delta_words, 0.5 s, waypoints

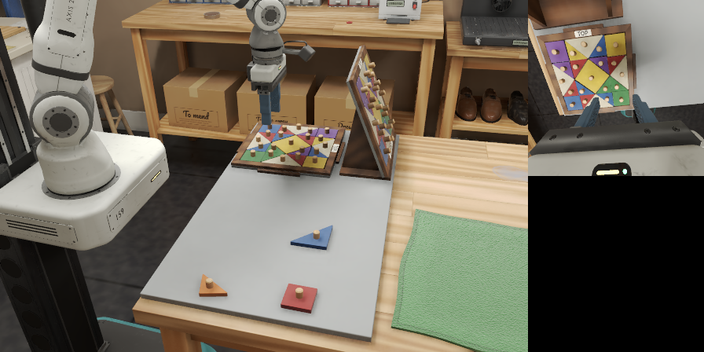R -5 468 1042, 1 100 0, -30 1 -95, 60. Base. Camera 1504, -2 52 85, 100 5 0

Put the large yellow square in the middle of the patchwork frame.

R left 55 up 44 near 65 ccw 1 B500500500
